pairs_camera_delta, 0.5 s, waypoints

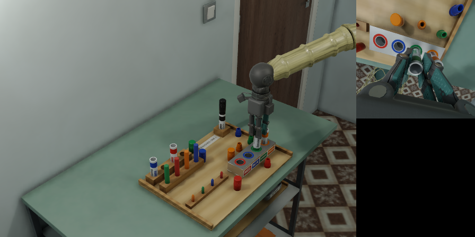R 295 44 1653, 4 83 55, 68 -43 60, 22. Camera 1105, -3 -83 -56

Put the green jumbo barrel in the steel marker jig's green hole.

position x=+1 y=+29 z=+19 rotation rx=+0.0 ry=-0.1 rz=+0.1 grip=-5
